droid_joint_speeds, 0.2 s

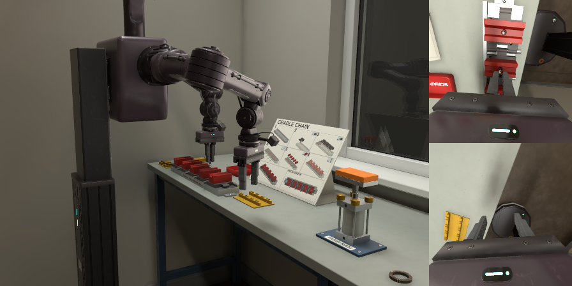R joints 101 98 -118 131 -78 -13 7, 283 -370 130, 0 0 -100, -90 -43 0, 59. L joints 90 24 -109 111 -72 -6 -96, 380 59 115, 0 0 -100, -100 2 0, 8. Torso joints 790. Base. Camera -405 -1378 471, 48 86 -17, 87 -49 0

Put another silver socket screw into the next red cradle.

[0.00, 0.00, 0.00, 0.00, 0.00, 0.00, 0.00, 0.46, -0.03, -0.01, -0.02, -0.02, 0.03, -0.03, -0.02, 1.00, 0.000, 0.000, 0.000, 0.00]
